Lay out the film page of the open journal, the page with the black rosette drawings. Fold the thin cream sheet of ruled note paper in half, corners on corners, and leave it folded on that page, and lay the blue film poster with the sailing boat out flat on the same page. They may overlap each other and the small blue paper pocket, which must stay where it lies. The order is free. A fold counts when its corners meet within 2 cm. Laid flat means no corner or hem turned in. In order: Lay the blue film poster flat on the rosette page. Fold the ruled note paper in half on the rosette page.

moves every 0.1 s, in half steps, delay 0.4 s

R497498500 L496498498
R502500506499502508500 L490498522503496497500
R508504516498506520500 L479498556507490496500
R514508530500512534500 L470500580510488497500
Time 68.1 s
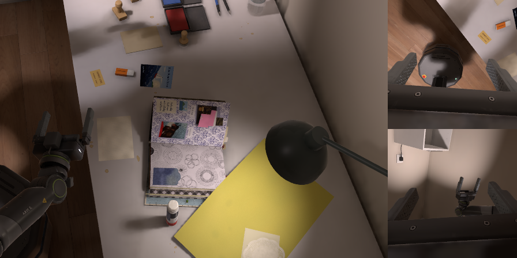C560 R438766415509507599405530507110e402719309 L415747516500600500585500448110e354718485

R520510543501518548500 L465498583510488497500
R524512545505522556500 L464496582510488497500
R525510542508524556500 L464494579512488495500
R525510539509526555500 L471494556510490497500
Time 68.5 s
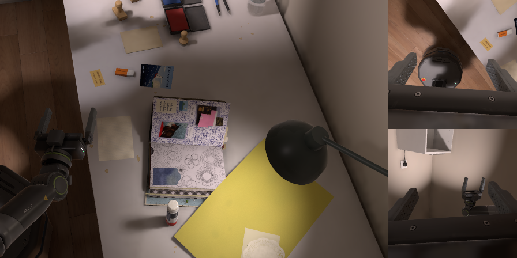C560 R439767417512509599402519510110e402721310 L412747524501600503588501452110e352718488

R525510539512526555500 L485496523
R524510538515526555500
R522510536515528552500 L497498497500500500500
R522508536517528551500
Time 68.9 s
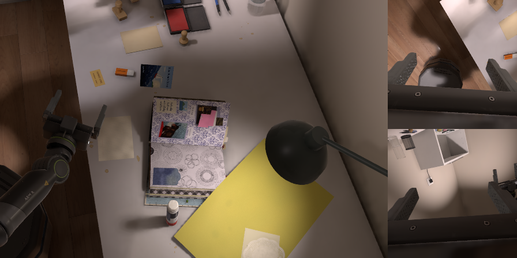C560 R445769427524512596406478526110e400731315 L405746542503599512592502460110e347718497

R522508536519528551500
R521508535522528552500
R520508533524528550500
R521508532525528549500
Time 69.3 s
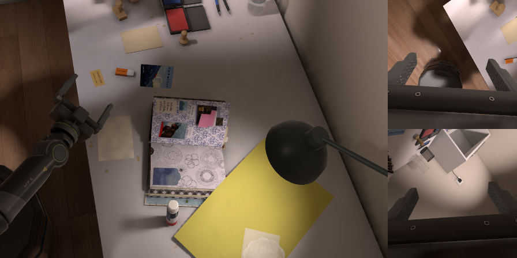C560 R451772436538514591430439538110e396742323 L405746543503599512592502461110e346718498

R523510530525528549500
R521510532525528549500
R520510533527528548500
R521510535528528547500
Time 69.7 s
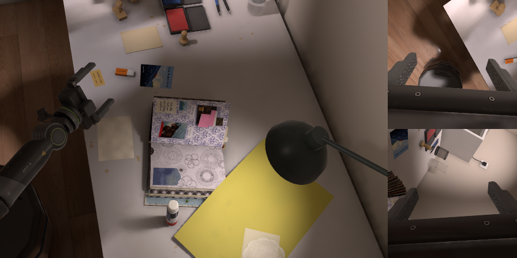C560 R456775444551516584468412536110e392752334 L405746543503599512592502461110e346718498

R521510535528530547500
R520510533527530545500
R518510534529530544500
R518510534531532544500
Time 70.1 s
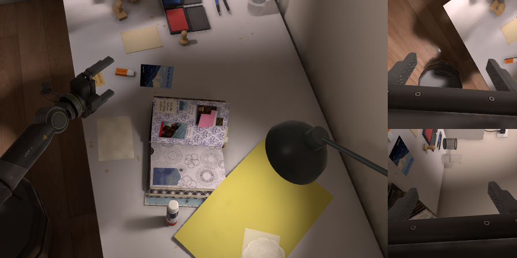C560 R461777452561521576510402519110e390760346 L405746543503599512592502461110e346718498

R520512533530534543500
R519512536530534543500
R519510536532534541500
R519510536530536540500
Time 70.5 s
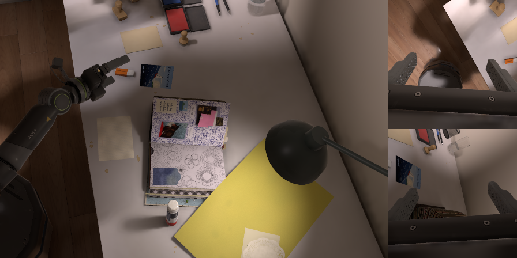C560 R466780460569528566544411491110e390765359 L405746543503599512592502461110e346718498

R518512534529538538497
R518512534529540535500
R519512536529542535500
R519512536530544533500
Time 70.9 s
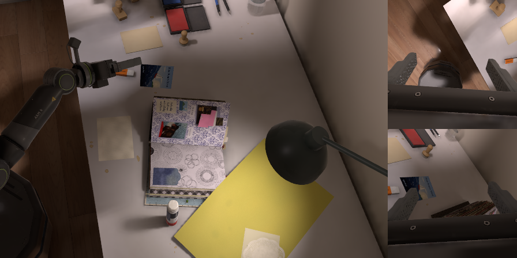C560 R472783468575537555563435458110e392769373 L405746543503599512592502461110e346718498

R519512536527546529500
R519512536526548528500
R519512536525550526500
R518512534520554525500
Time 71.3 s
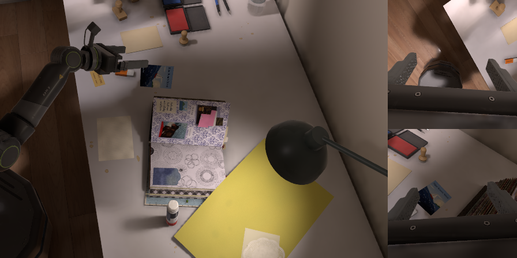C560 R476786476578547540559465427107e396769389 L405746543503599512592502461110e346718498

R518512534517556520500
R516510531510550515500
R511506522506538510500
R505502512502524506500
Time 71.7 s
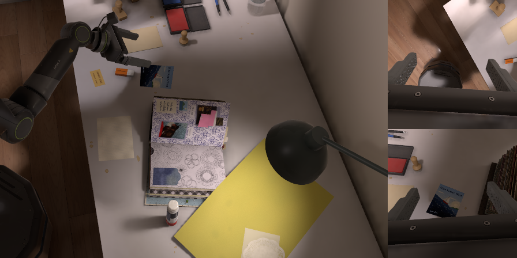C560 R482790484579558521531492405107e402766406 L405746543503599512592502461110e346718498

hold
hold
hold
hold
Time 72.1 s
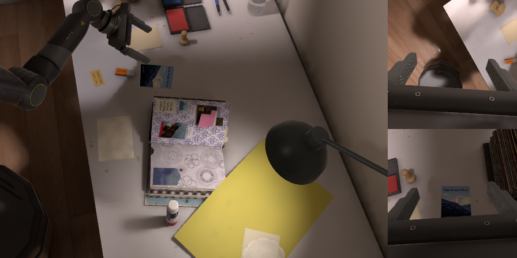C560 R485792490576565498498500400107e409757424 L405746543503599512592502461110e346719497

hold
R497496500
R494494499 L492496499
hold
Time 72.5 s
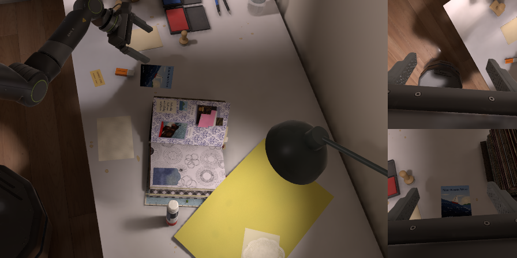C560 R485792490575566497496500400107e410756427 L405746543503599512592502461110e346719497

hold
hold
hold
R497502500 L497504500
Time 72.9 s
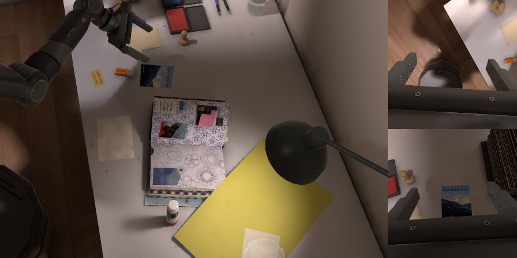C560 R485792490575566497496500400107e409756427 L404746543503599512592502461110e346719497

R497514500e505512506 L496514498e501508504
R497528500e505530506 L496530498e501526504
R497542497e505538506 L496544498e501536504
R499550498e504536507 L497550500e500538503
R497546500e504536507 L496546498e500538503
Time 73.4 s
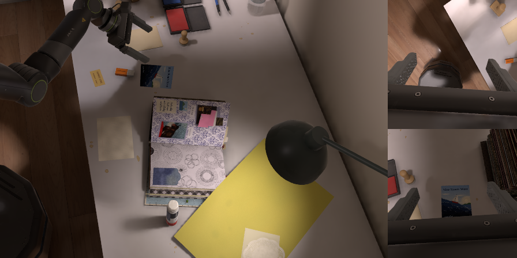C560 R485793490575566497496500400107e409756427 L404746543503599512592502461110e346719497

R497538500e504536507 L496542498e501536504
R496534498e504536505 L496536498e501534504
R496536498e504536505 L496536498e501534504
R497538500e504536507 L496538498e501534504
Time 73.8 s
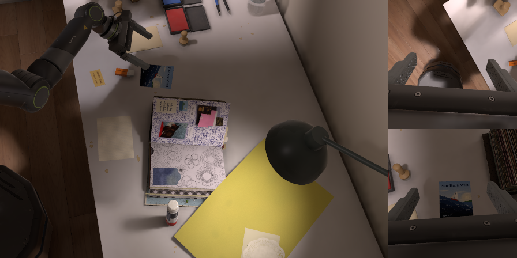C560 R485802490575566497496500400107e409764427 L404756543503599512592502461110e346728497

R497538500e505536506 L496540498e501534504
R499532498e504536505 L496534498e502532506
R497518497e504530505 L496520498e502522509
hold
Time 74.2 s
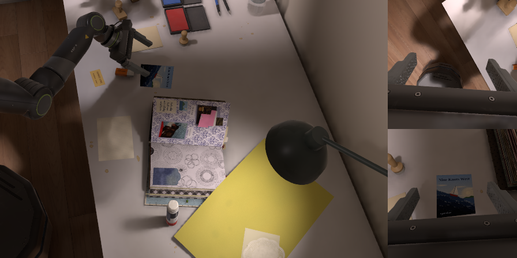C560 R485811490575566497496500400107e409773427 L404765543503599512592502461110e346737497

hold
R497498500
hold
R497498500
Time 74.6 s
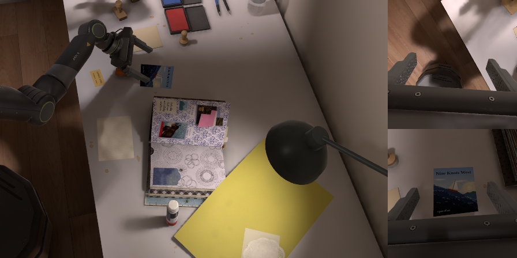C560 R485818490575566497496500400107e409782427 L404772543503599512592502461110e346745497

R504506499
R520526496
R532540494
R528540493
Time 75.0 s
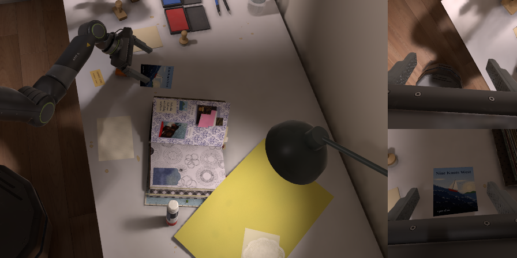C560 R485818490575566497496500400107e409782427 L404772543503599512592502461110e346745497

R519532495
R506526498
R499516498
R496506498
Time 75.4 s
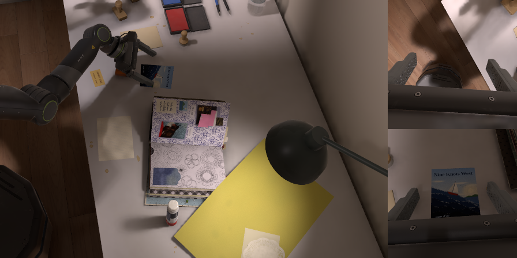C560 R489824490575566497496500400107e412780428 L404772543503599512592502461110e346745497

hold
hold
hold
R496504498500500503493
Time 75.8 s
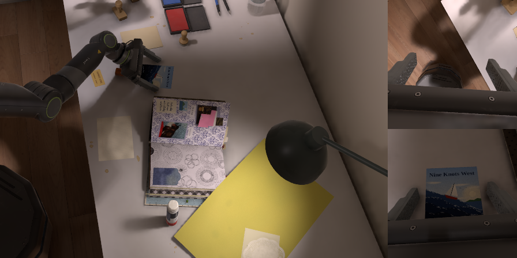C560 R492830490576565497496500400107e414778429 L404772543503599512592502461110e346745497

R496502498500500503460
R496502498501500502460
R496502498501500502460
hold
R498502501500500500460
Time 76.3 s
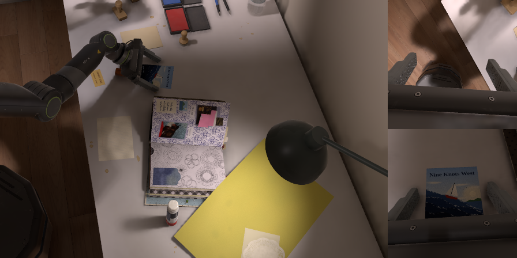C560 R492830490576565497496500400107e414778429 L404772543503599512592502461110e346745498

R498502501500500500490
R499502498500500500490
R499502498501500502490
R499502498501500502490
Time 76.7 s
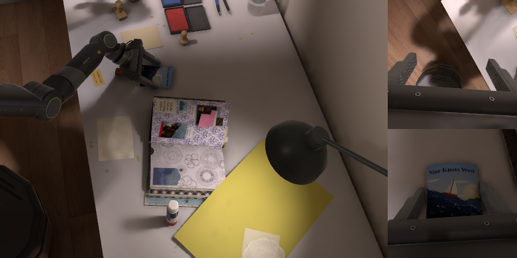C560 R492830489575566497496500400078e414779429 L404772543503599512592502461110e346745498

R499502498500500500494
R499502498500500500490
hold
R499500498
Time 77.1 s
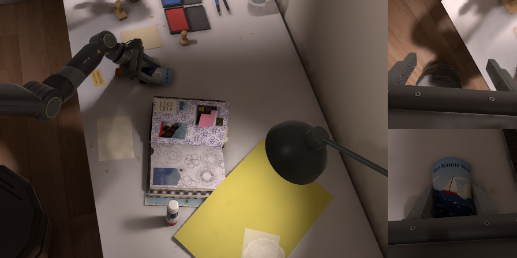C560 R492830489575566497495500400053e414778429 L404772543503599512592502461110e346745498

R499490498
R499476498
R499450498
R497436497500500500503
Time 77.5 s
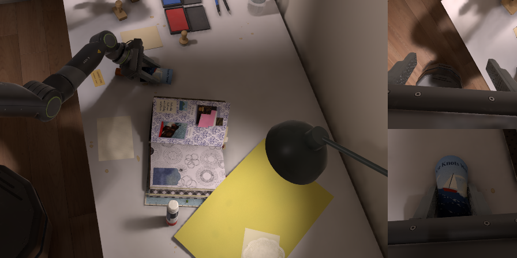C560 R492830490575566497495500400047e414778429 L404772543503599512592502461110e346745498

R497456497
R499484498
R497496500
R497496500500500500497
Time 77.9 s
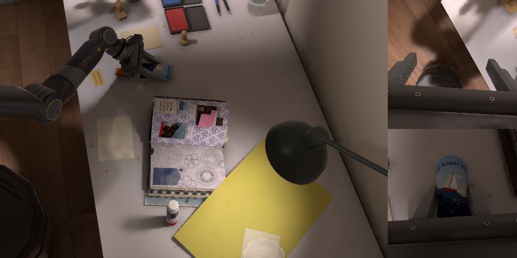C560 R492823490575566497496500400047e414779427 L404772543503599512592502461110e346745498

hold
hold
hold
R497496497
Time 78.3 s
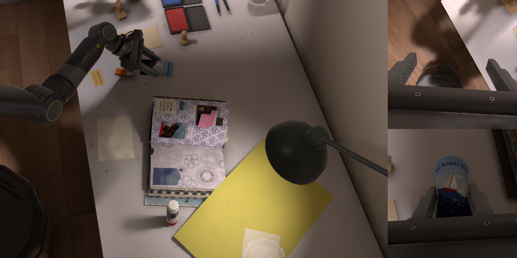C560 R492819489575566497496500400050e415779427 L404772543503599512592502461110e346745497

R503482487
R507462474
R513440456
R518424443500500500503
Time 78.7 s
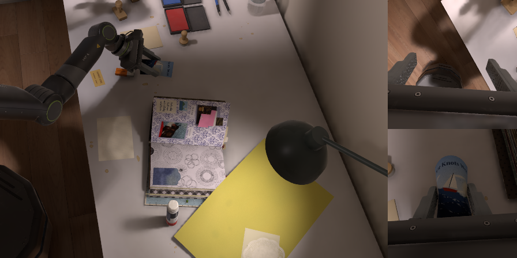C560 R492819489575566497496500400047e415779427 L404772543503599512592502461110e346745497

R520418439
R520420439
R519426435
R519434432500502500500
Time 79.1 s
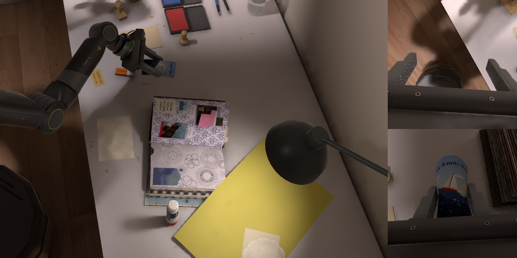C560 R494810482575566497496500400047e417781421 L404772543503599512592502461110e346745497

R517448423500502500497
R517460418
R517476411
R516486403498502501496
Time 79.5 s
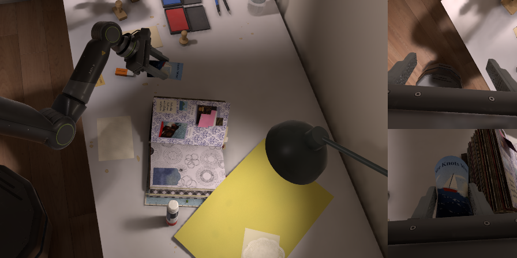C560 R499793469575566497496501400050e425781410 L404772543503599512592502461110e346745498

R513494400
R513500400500500500503
R513512406
R509524414
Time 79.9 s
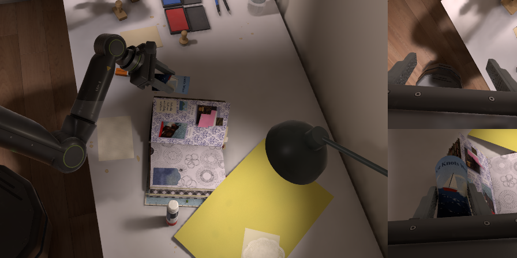C560 R503786450575567497496500400046e434778392 L404772543503599512592502461110e346745498

R506538422
R504554429
R503568435
R500576440
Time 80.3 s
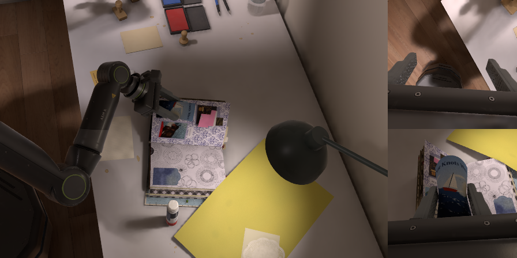C560 R507788429574567497495500400046e440770367 L404772543503599512592502461110e346745498

R498580447
R498576454
R498564473
R497552490
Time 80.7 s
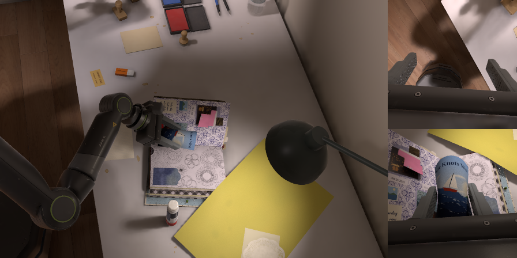C560 R508801414574567497495500400049e436765351 L404772543503599512592502461110e346745498

R497532500
R497516503501500502540
R497504500500500500540
R496498498500500500540
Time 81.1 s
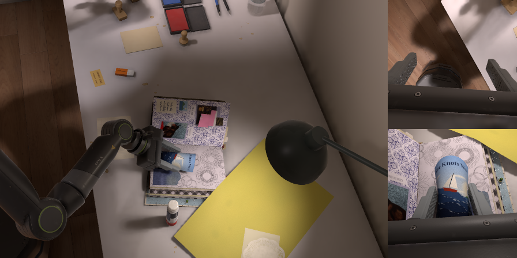C560 R508818406574567497495500400049e428769346 L404772543503599512592502461110e346745498

R497498500500500500540
R499498498500500500540
hold
R497496500
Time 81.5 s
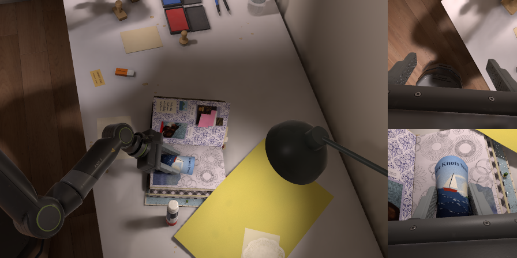C560 R508821406574567497495500400053e426772348 L404772543503599512592502461110e346745498

hold
hold
hold
R493482498
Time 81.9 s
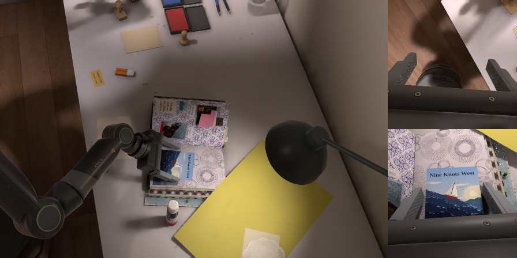C560 R508821406574567497495500400099e426772348 L404772543503599512592502461110e346745498

R483468496
R456464497500500500503
R429466505500500503506
R408474512
R398482515500500503509
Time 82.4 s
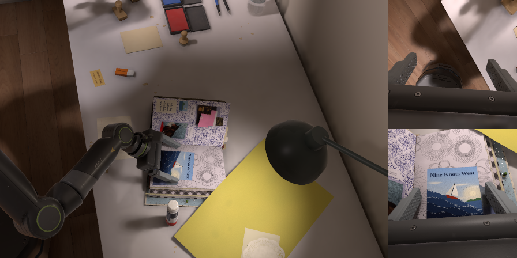C560 R508820406574567497495500400100e427771347 L404772543503599512592502461110e346745498

R396488519
R400496526500500503500
R407506538500494503500
R416514552500486500500
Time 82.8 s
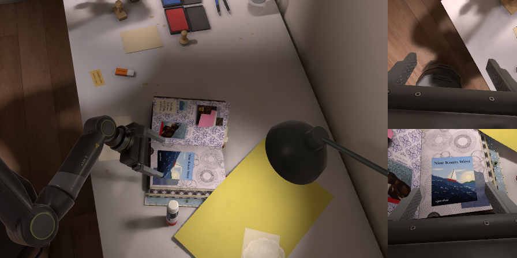C560 R494813407573568497496500400101e422772342 L404772543503599512592502461110e346745498

R424524566500482500500
R432530572500482500500
R445528562500486500500
R461520543500488500500
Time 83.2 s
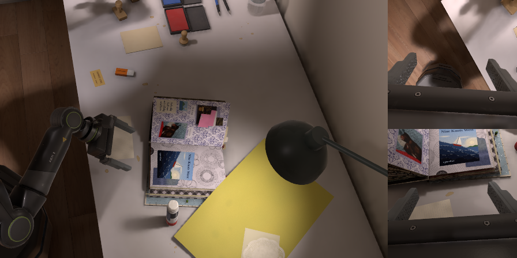C560 R472812413572570498498500400109e404783347 L404772543503599512592502461110e346745498

R480508522
hold
R497500500
hold
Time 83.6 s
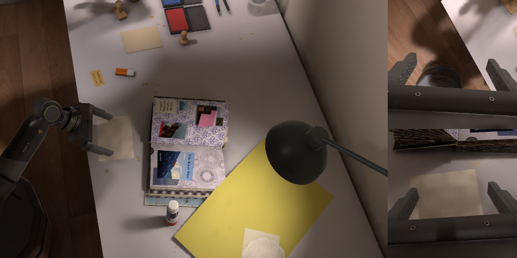C560 R458818427571570507510500400109e381793362 L404772543503599512592502461110e346745498

R500502500
R515516503
R529532504
R529536504
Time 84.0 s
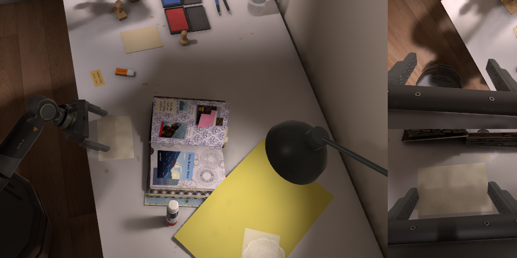C560 R456820430571570509513500401109e377794364 L404772543503599512592502461110e346745498

R520530502
R508524501
R500518500
hold
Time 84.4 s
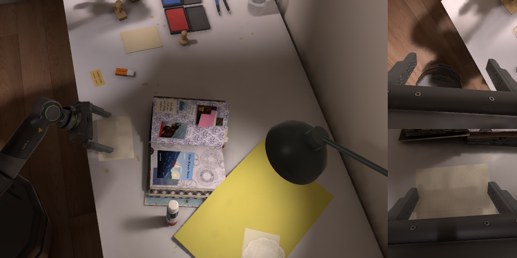C560 R459824431571570509513500401109e381794364 L404772543503599512592502461110e346745498

R496506498
R496506498501500502490
R496506498500500503490
R496506498500500503490
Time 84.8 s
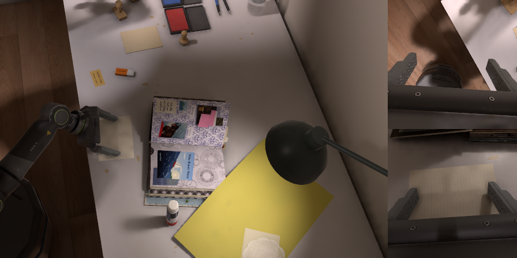C560 R462829431571569509513500401109e384794364 L404772543503599512592502461110e346745498

hold
hold
R496506498500500503490
R497506497500500503490
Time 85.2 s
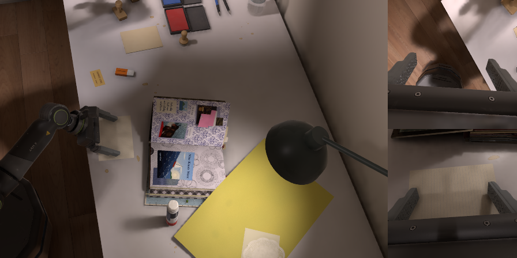C560 R462829431571569509513500401109e383794364 L404772543503599512592502461110e346745498

R497506497501500502490
hold
R497506500500500503490
R497506500500500503490
R496506498501500502490
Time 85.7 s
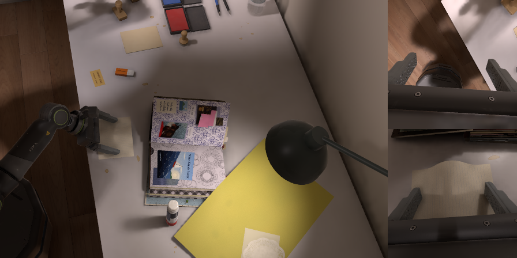C560 R462829431571569510513500401099e384794364 L404772543503599512592502461110e346745498

R496506498501500502490
R496506498500502503494
hold
hold
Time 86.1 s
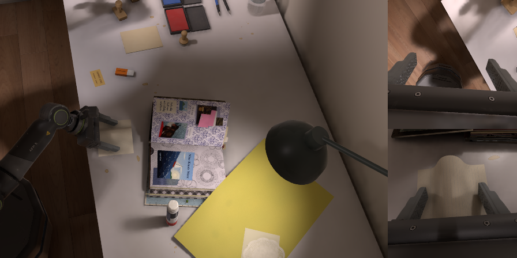C560 R462829431571569510513500401080e384794364 L404772543503599512592502461110e346745498

R499500498501500502490
R499486498501500502490
R497476500500500500490
R497474500500500500490
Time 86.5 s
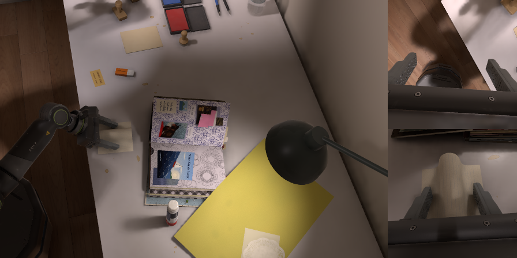C560 R462829431571569509513500401064e383794365 L404772543503599512592502461110e346745498

R496482498500500500490
R497488500500500500490
R497496500500500500490
R499498498500500500490
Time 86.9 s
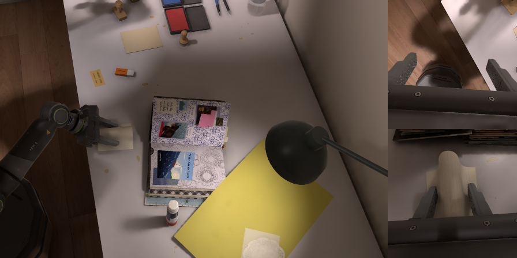C560 R462827431571570510513500401044e384794364 L404772543503599512592502461110e346745498

R499498498500500500490
R497498500500500500490
R497498500500500500493
R497498500500500500493
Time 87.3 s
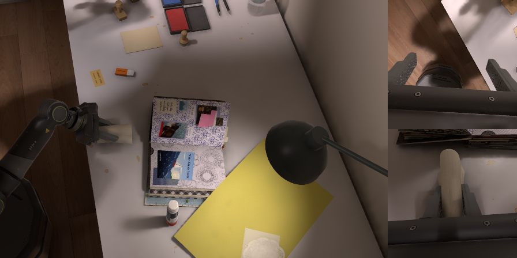C560 R462825431571570510513500401025e385793364 L404772543503599512592502461110e346745498

hold
R497498500500500500495
hold
hold
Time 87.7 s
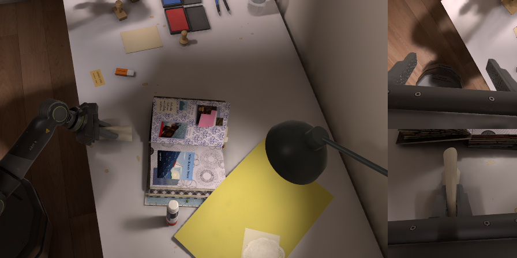C560 R462825431571570509513500401008e385793364 L404772543503599512592502461110e346745498

R499496498
R499486498
R497476500
R498462501
R499454498
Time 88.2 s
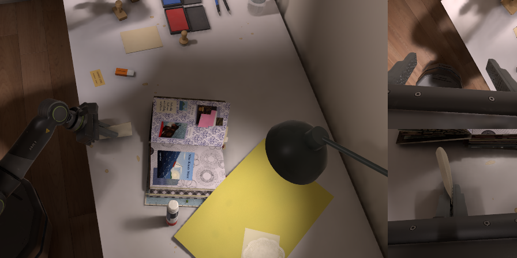C560 R462825431571570509513500401002e385793364 L404772543503599512592502461110e346745498

R499470498
R497490500
hold
hold
